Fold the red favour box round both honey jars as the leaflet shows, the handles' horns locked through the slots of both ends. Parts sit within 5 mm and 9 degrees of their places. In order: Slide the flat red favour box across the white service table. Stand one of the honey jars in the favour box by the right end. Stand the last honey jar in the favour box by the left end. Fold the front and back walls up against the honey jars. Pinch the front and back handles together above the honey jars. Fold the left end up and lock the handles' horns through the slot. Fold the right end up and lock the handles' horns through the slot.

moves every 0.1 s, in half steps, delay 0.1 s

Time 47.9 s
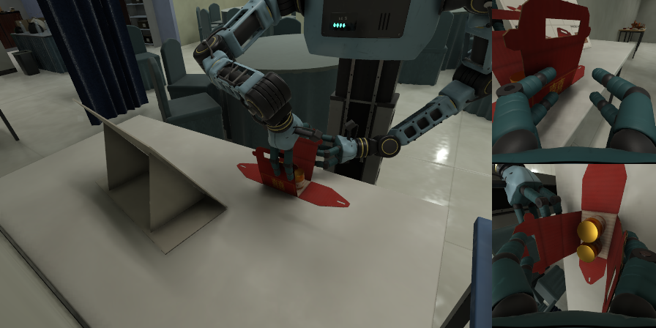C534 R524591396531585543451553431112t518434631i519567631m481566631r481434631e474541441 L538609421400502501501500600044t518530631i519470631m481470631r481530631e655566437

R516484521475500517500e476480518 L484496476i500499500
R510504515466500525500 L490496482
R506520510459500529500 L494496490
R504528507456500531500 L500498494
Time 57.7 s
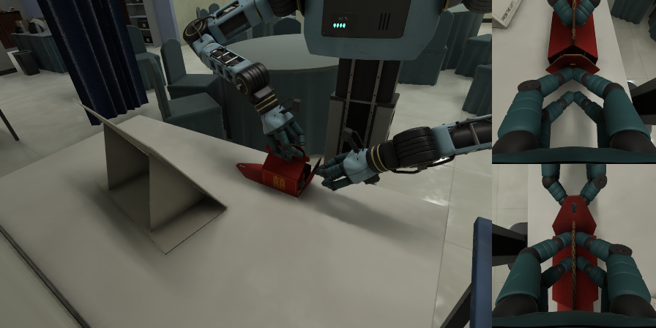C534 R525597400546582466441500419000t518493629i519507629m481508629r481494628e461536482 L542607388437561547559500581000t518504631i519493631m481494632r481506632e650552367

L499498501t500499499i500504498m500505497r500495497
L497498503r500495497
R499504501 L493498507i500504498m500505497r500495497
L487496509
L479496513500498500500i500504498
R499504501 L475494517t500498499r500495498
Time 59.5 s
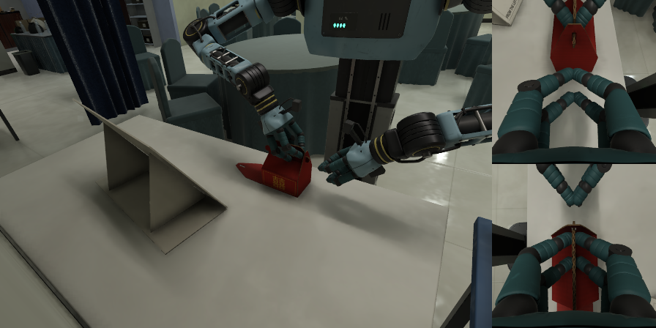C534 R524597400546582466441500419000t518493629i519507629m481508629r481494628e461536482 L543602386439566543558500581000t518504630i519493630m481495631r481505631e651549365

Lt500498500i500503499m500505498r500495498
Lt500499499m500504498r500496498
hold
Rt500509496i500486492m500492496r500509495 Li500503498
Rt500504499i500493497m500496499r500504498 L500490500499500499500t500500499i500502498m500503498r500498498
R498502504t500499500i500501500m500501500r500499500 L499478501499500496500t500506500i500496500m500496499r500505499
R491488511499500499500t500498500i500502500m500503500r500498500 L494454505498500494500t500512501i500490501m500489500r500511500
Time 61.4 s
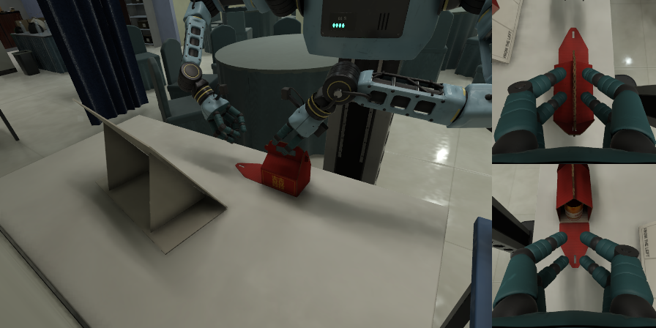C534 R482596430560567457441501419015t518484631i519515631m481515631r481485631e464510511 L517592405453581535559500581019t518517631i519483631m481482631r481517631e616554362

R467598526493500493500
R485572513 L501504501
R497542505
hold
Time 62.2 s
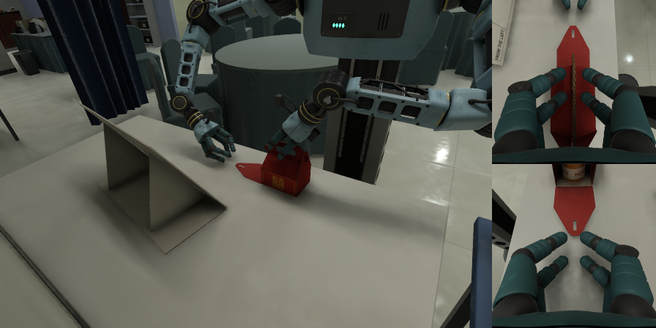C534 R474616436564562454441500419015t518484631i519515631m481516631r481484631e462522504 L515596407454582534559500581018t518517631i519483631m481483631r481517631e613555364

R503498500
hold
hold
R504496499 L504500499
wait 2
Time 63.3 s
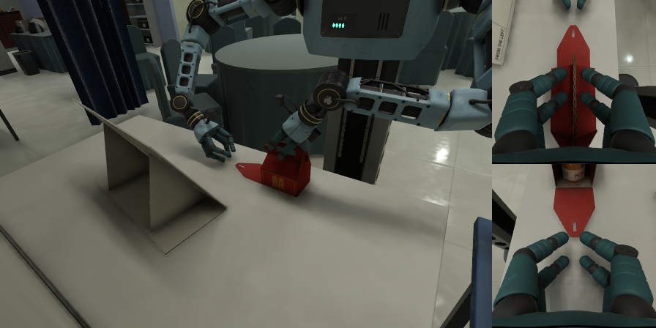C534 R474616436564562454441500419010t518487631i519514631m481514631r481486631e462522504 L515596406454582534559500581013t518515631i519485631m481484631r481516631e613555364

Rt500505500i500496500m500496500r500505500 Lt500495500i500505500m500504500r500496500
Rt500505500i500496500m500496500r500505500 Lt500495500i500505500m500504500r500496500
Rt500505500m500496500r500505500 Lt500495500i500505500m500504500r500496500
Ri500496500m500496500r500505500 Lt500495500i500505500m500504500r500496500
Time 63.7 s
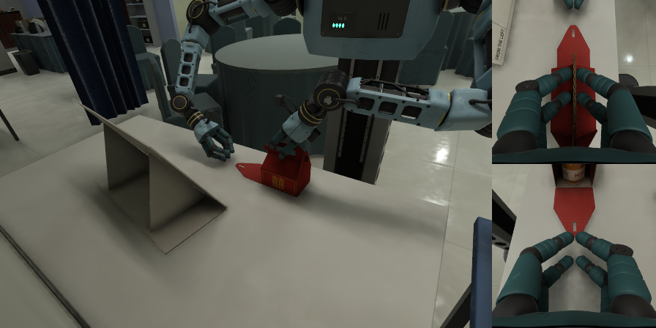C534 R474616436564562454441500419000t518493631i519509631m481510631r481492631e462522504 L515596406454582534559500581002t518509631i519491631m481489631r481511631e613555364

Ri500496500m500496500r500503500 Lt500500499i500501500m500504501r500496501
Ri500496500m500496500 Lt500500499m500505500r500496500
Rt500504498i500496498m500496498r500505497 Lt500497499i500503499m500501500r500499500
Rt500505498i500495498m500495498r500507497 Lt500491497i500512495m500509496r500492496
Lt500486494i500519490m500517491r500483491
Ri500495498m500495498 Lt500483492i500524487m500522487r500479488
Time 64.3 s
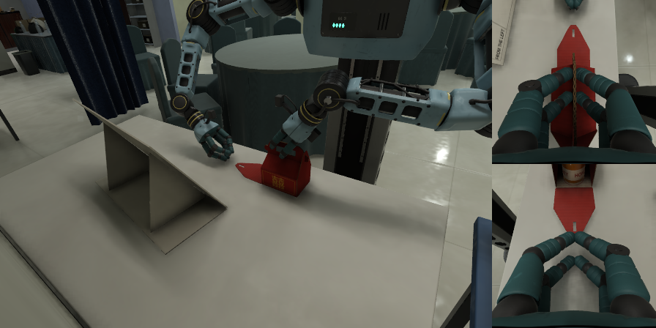C534 R474616436564562454441500419000t518495631i519508631m481507631r481495631e462522504 L515596406454582534559500581000t518507631i519493631m481492631r481507631e613555364

Lt500484492i500523487
hold
hold
Ri500496498r500505498
Rt500503499m500496498
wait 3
Rt500503498
hold
Ri500496498
Rt500502499m500496498
hold
Rr500504498
hold
R503500500
R504500499i500497498
hold
R504498499r500504498
Rm500497498 L503490500
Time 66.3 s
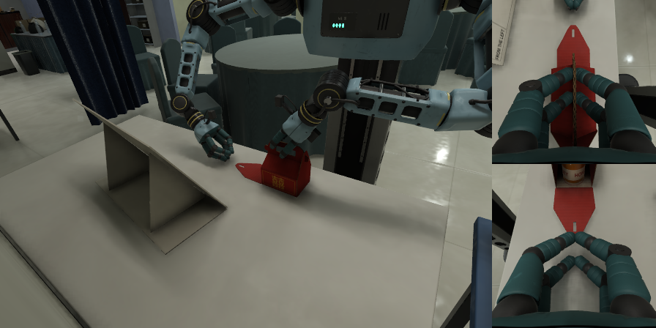C534 R475616436564562454441500419000t518495631i519508630m481508631r481495631e462522504 L515596406454582534559500581000t518506631i519493631m481493631r481506630e613555364

L503478500
L503458500
R503498500 L503436500
R510498496 L503424500
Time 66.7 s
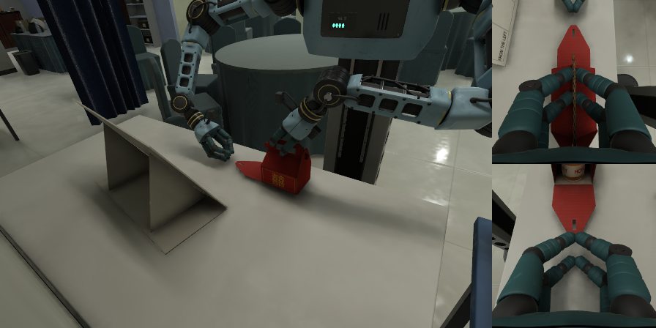C534 R475616436564562454441500419000t518495631i519508630m481508630r481495631e462522504 L515593406454582534559500581000t518506631i519493631m481493631r481506631e613555363

R519498488 L504426502
R532498479 L504444502
R541496471 Le492486491
R544492472 L501498501
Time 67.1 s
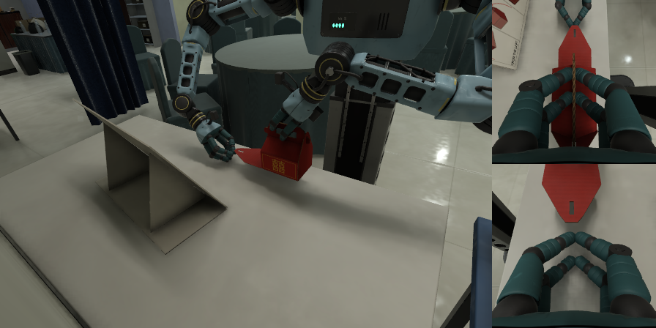C534 R477616434564562454441500419000t518495631i519508630m481508630r481495631e462523504 L515581406454582534559500581000t518506631i519493631m481493631r481506631e611551361

R538488474 L501522501
R529484482r500503498 L503536500
R521482487 L503542500
R518482490 L503546500
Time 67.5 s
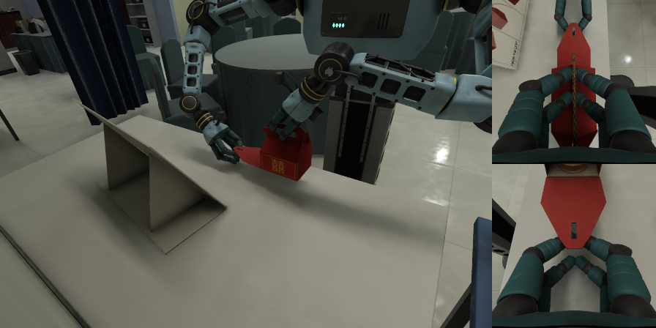C534 R484614429564562454441500419000t518495631i519508630m481508630r481495631e462523503 L515583406454582534559500581000t518506631i519493631m481493631r481506631e611551361

R521482487t500507497i500490496m500490496r500510495 L503546500
R525482483t500506497r500510496 L504544502
R531484481t500506497 L504540499
R537482475 L504530499
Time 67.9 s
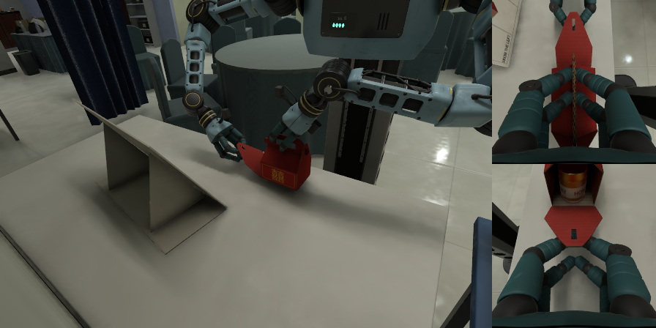C534 R487611426564562454441500419000t518496630i519508630m481507630r481496630e462522504 L515592406454582534559500581000t518506631i519493631m481493631r481506631e613555363

R543480473 L503518500
R549478468i500490496m500490496 L503508500
R550480466t500507497r500510495
R549482468e495506486
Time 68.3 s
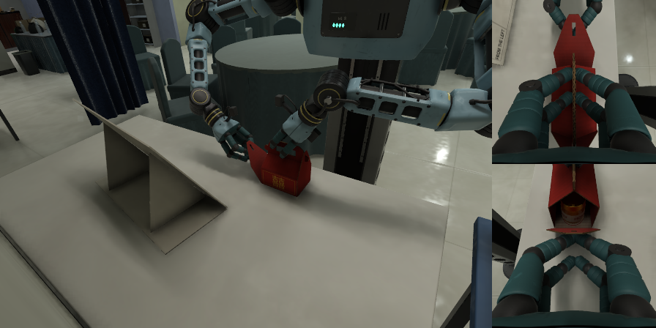C534 R495608421564562454441500419000t518496630i519508630m481507630r481496631e462522503 L515596406454582534559500581000t518506631i519493631m481493631r481506631e613555364

R544486472t500508497i500487495m500487495r500513494e494506481
R537490475t500509496i500485494m500485494r500515493
R531492481t500508496i500487494m500488494r500513494
R522494486t500507497i500490495m500490495r500510495
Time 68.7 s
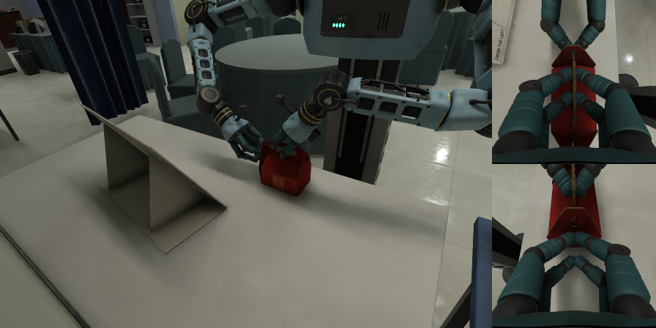C534 R501606417564562454441500419000t518496631i519507631m481507631r481496631e461523501 L515596406454582534559500581000t518506631i519493631m481493631r481506631e613555364

R518496490i500489495m500489495r500511495
R509494498501500501500t500509496i500487494m500487494r500514493
R497490508501500504500t501510495i500485493m500484492r500516492
R479486519502500506500t501512494i500482491m500482491r500518490
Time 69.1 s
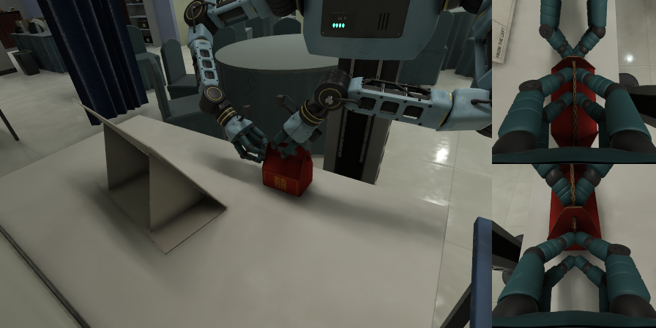C534 R503605415563562454441500419000t518496631i519507630m481507631r481496631e461523500 L516595406454582534559500581000t518506631i519493631m481493630r481506630e614555364

R467484526504500507500t501513493i500480489m500480489r500520488
R466486528507498507500t500514492i500478488m500478488r500522487
R475488523
R485492513503500503500 Lt500486493i500522488r500479488
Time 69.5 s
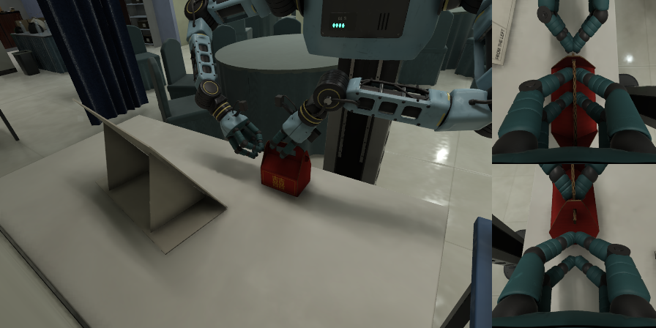C534 R498603419561565455441500419000t519497630i519507630m481507631r481496631e461520503 L515596406454582534559500581000t518506631i519493631m481493630r481506630e613555364

hold
hold
hold
R496492504t500510495i500483491m500484491r500516490 Lt500490495i500516492m500515492r500485492
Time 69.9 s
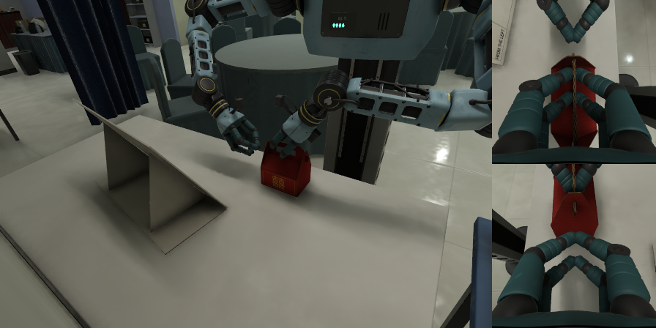C534 R496602420560567456441500419000t518497630i519507630m481507631r481496631e462518505 L515596406454582534559500581000t518506631i519493631m481493630r481506630e613555364

R490482509t500499498i500495496m500495496r500504496 L504494499t500497499i500505498m500504498r500496498
R478466517t500480501i500515500m500515500r500483500 L512476495t500501500i500499500m500499500r500501500
R470452524t500474501i500527501m500527501r500470501 L522454486t500503500i500497500m500497500r500503500
R464442529t500474501i500526502m500526501r500472501 L542430469t500506500i500495500m500495500r500505500
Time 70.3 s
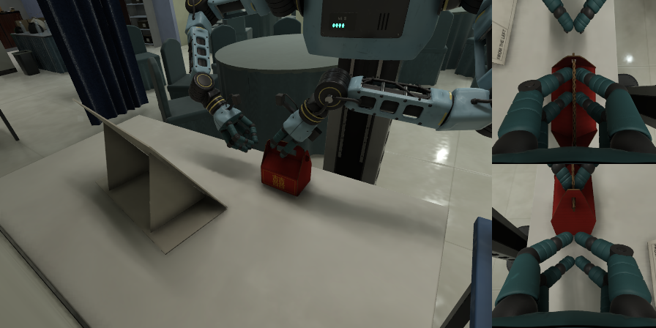C534 R493599422560567456441500419011t518486631i519513630m481513630r481489630e462516506 L516594406454582534559500581001t518508632i519491632m481491631r481508631e614555364

R461438532t500485500 L560418453t500519499i500482499m500482500r500518500e552458462
R458438531i500507500m500507500r500493500 L576420435t500524499i500476499m500477500r500524500e575452461
R461440529t500499500m500502500r500498500 L587428423500500500500t500518499i500481499m500482500r500519500e591448464
R469450522 L594442416t500508500
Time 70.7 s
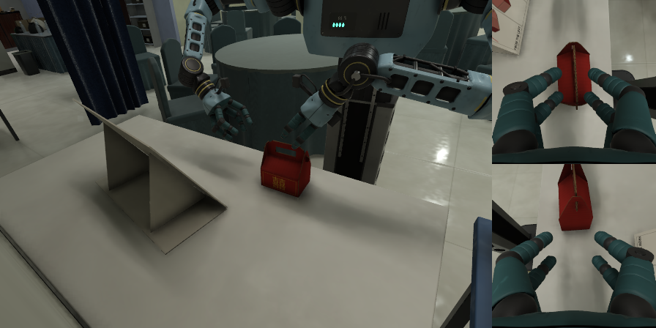C534 R486588427560567456441500419051t518466631i519534631m481534631r481466631e465508512 L526580397453582534559500581039t518529631i519473631m481474631r481526631e622549358

R479464519 L596452415i500496500m500496500
R488480511t500501500i500499500m500499500r500501500 L584464426
L567474440
L542484463
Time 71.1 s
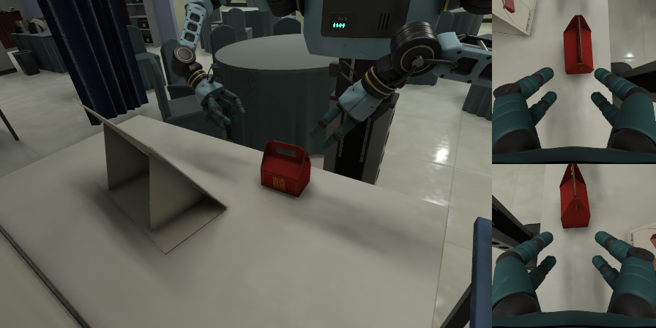C534 R482582430560567456441500419051t518467631i519534631m481534631r481466631e468504516 L541572383453582534559501581050t518533631i519467631m481468631r481533631e640541355

L522492480
hold
hold
L503500500
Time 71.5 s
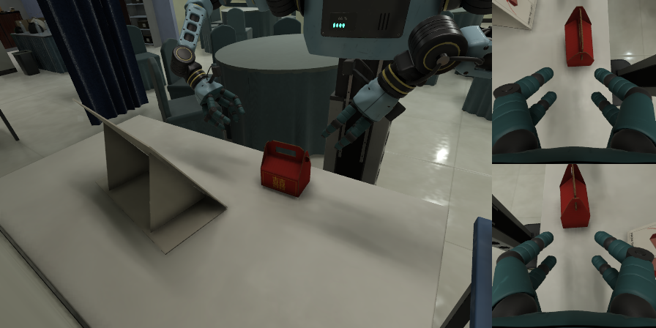C534 R481582430560567456441500419050t518467631i519533631m481533631r481467631e468504516 L545571379454582534559500581050t518533631i519467631m481468631r481533631e646538355

hold
R503498500
hold
hold
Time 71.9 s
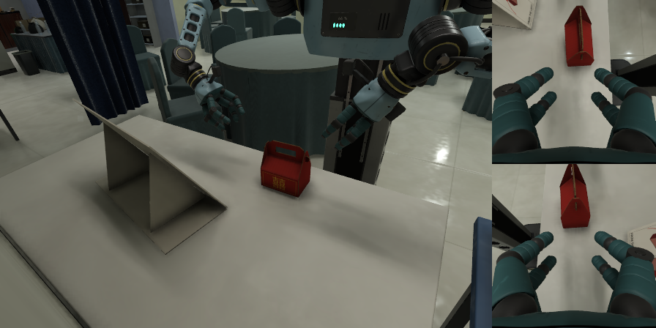C534 R482582430560567456441500419050t518467631i519533631m481533631r481467631e468504516 L545571379454582534559500581050t518533631i519467631m481468631r481533631e646538355

hold
hold
hold
hold
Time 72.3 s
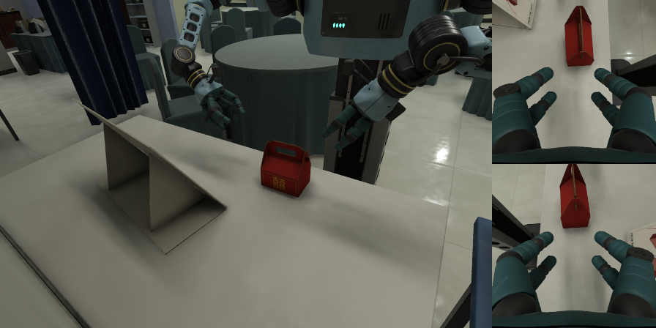C534 R482582430560567456441500419050t518467631i519533631m481533631r481467631e468504516 L545571379454582534559500581050t518533631i519467631m481468631r481533631e646538355

done
